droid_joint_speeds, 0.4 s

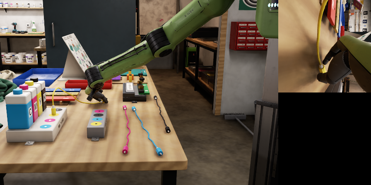R joints 3 53 40 -73 49, 158 -746 15, -73 -8 -68, 11 -99 1, 14, tips 15 27 125, 15 68 126, 7 44 74, -10 40 66. Torso joints 815. Base. Camera 961 337 388, -67 -70 -24, -72 69 1

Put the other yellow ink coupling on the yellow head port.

[-0.02, -0.01, 0.01, 0.02, 0.00, 0.93, 0.000, 0.015, 0.000, 0.000, -0.011, 0.000, 0.000, 0.000, 0.000, 0.000, 0.000, 0.000, 0.000, 0.000, 0.000, 0.000]
